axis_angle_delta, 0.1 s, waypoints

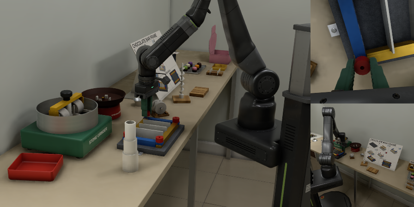R 305 369 64, 0 0 -100, -41 91 0, 24. Base. Camera -958 1314 639, 75 -58 -32, -61 -79 1

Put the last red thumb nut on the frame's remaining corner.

position: 0.0 0.0 -0.4; rotation: 0.00 0.00 1.00 25.5; gripper: 0.1
base: 0.0 0.0 0.0
